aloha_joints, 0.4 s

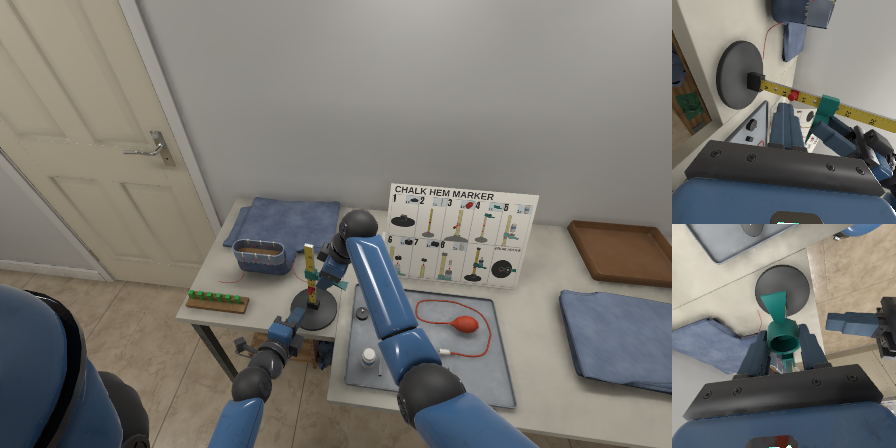R joints -36 38 68 16 -94 -51, 542 190 987, 0 34 -94, -100 1 0, 41. L joints 8 -29 114 31 -17 -123, 455 233 929, 94 -3 -35, 35 -1 94, 0. Torso joints 745. Base. Camera 107 24 1671, 66 21 -72, 30 -95 0
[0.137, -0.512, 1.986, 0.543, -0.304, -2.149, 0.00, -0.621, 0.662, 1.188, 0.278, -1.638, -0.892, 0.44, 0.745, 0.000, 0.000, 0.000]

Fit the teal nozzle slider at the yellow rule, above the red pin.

[0.137, -0.512, 1.987, 0.544, -0.303, -2.150, 0.00, -0.622, 0.645, 1.093, 0.276, -1.528, -0.921, 0.37, 0.745, 0.000, 0.000, 0.000]
